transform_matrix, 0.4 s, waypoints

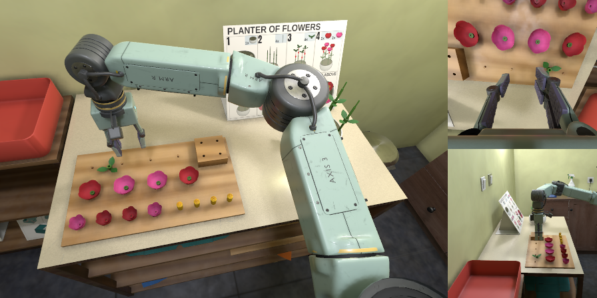R 573 462 119, 0 0 -100, -40 91 0, 49. Base. Camera 229 197 629, 59 3 -81, 13 -99 6
matrix: -0.915 -0.404 -0.003 0.573 -0.404 0.915 -0.004 0.462 0.004 -0.003 -1.000 0.119; gripper: 0.049
base: 0.000 0.000 0.000

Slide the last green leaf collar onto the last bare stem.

matrix: -0.826 -0.563 0.003 0.543 -0.563 0.826 0.003 0.548 -0.004 0.000 -1.000 0.067
